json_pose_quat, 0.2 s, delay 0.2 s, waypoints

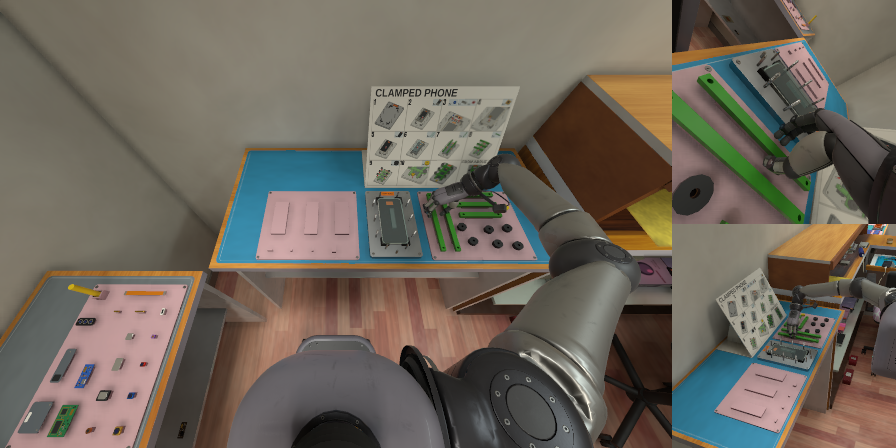R 505 -310 27, 0 0 -100, 0 100 0, 26, tips 13 20 105, 20 59 106, 6 58 106, -8 34 55. Base. Head 0 59. Camera 119 -2 603, 51 0 -86, 0 -100 0
{"arm": {"position": [0.505, -0.310, 0.027], "rotation": [0.001, 0.000, -1.000, -0.001], "gripper": 0.026, "thumb": [0.013, 0.020, 0.105], "index": [0.020, 0.059, 0.106], "middle": [0.006, 0.058, 0.106], "ring": [-0.008, 0.034, 0.055]}, "base": [0.000, 0.000, 0.000], "head": [0.002, 1.029]}

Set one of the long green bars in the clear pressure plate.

{"arm": {"position": [0.505, -0.310, 0.020], "gripper": 0.016, "thumb": [0.012, 0.025, 0.105], "index": [0.020, 0.053, 0.106], "middle": [0.006, 0.052, 0.106]}, "base": [0.001, -0.001, -0.001], "head": [-0.009, 1.027]}
